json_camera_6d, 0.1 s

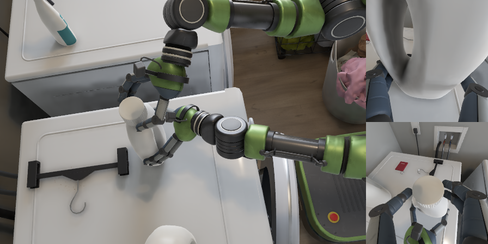R -106 -23 745, -64 60 49, -46 -80 38, 59, tips 0 -38 145, 12 38 146, -12 38 147. L -88 37 899, -85 30 44, -11 -91 39, 121, tips 0 70 146, 12 -70 147, -12 -68 147. Camera 1885, -11 -38 -92
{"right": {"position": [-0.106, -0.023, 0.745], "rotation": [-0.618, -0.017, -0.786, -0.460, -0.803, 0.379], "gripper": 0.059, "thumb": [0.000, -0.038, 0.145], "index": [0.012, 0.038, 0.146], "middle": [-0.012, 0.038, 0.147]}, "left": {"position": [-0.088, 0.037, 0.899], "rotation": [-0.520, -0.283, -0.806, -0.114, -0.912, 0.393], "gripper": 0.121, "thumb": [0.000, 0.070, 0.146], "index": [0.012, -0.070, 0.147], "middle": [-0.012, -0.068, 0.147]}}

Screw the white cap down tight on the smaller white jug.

{"right": {"position": [-0.106, -0.025, 0.745], "rotation": [-0.571, 0.045, -0.820, -0.585, -0.723, 0.368], "gripper": 0.036, "thumb": [0.000, -0.032, 0.145], "index": [0.012, 0.031, 0.146], "middle": [-0.012, 0.034, 0.147]}, "left": {"position": [-0.088, 0.037, 0.900], "rotation": [-0.519, -0.277, -0.809, -0.115, -0.915, 0.387], "gripper": 0.107, "thumb": [0.000, 0.040, 0.151], "index": [0.012, -0.051, 0.152], "middle": [-0.012, -0.037, 0.151]}}
